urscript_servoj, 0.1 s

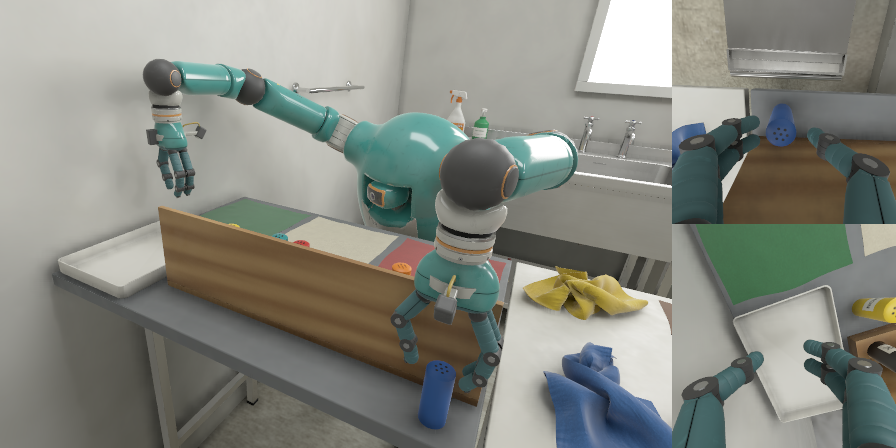R joints 141 57 -106 57 119 -94 -65, 638 -243 141, -2 -1 -100, -2 100 -1, 44, tips 0 -31 146, 12 29 147, -12 30 147. L joints 128 71 -99 46 -71 92 -73, 640 454 94, 3 1 -100, 28 -96 0, 52, tips 0 35 146, 12 -34 147, -12 -34 147. Torso joints 357. Base. Camera 1008 612 425, -68 -63 -38, -70 72 5
servoj([2.4619, 0.9903, -1.8464, 0.9967, 2.0794, -1.6343, -1.1387]) # right
rq_move(167) # right
set_thumb([0.000, -0.031, 0.146]) # right
set_index([0.012, 0.029, 0.147]) # right
set_middle([-0.012, 0.030, 0.147]) # right
servoj([2.2359, 1.2417, -1.7235, 0.7985, -1.2360, 1.6091, -1.2705]) # left
rq_move(150) # left
set_thumb([0.000, 0.035, 0.146]) # left
set_index([0.012, -0.034, 0.147]) # left
set_middle([-0.012, -0.034, 0.147]) # left
set_torso([0.357])
set_base([0.000, 0.000, 0.0000])

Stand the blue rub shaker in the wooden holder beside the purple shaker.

rq_move(166) # right
set_middle([-0.012, 0.029, 0.147]) # right
servoj([2.2196, 1.2484, -1.7212, 0.8178, -1.2352, 1.5894, -1.2617]) # left
rq_move(156) # left
set_thumb([0.000, 0.035, 0.145]) # left
set_index([0.012, -0.033, 0.147]) # left
set_middle([-0.012, -0.033, 0.147]) # left
set_base([0.000, 0.000, 0.0002])
